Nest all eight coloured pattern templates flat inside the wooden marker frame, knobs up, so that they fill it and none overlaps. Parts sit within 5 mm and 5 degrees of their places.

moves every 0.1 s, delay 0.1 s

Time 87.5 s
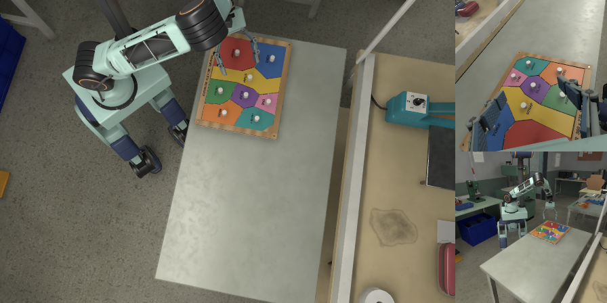C578 R512756378527570434408499461110e486656352

done
